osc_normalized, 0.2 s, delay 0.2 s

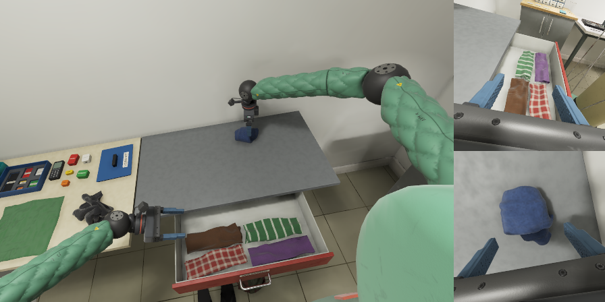R 954 -145 841, 0 0 -100, 94 -34 0, 110. L 538 263 869, -11 -92 -38, -99 12 0, 81. Base. Camera 145 148 1645, 64 -13 -75, -28 -96 -7

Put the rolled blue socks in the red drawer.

[0.003, 0.033, -0.086, 0.002, -0.001, -0.007, -0.99, 0.000, 0.000, 0.000, 0.000, 0.000, 0.000, -0.47, 0.000, 0.000, 0.000]
